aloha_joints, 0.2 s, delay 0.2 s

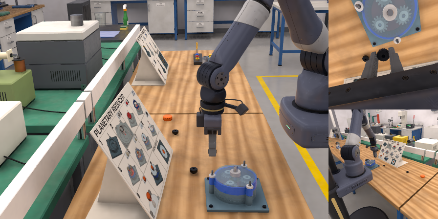R joints -32 45 93 0 42 -144, 433 229 132, -1 -1 -100, 7 100 -1, 25. Torso joints 595. Base. Camera 526 1256 655, 4 -93 -36, -100 -3 -3
[-0.551, 0.791, 1.623, -0.003, 0.736, -2.514, 0.22, 0.595, 0.000, 0.000, 0.000]

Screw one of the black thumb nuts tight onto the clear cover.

[-0.623, 0.876, 1.549, -0.003, 0.718, -2.687, 0.13, 0.595, 0.000, 0.000, 0.000]
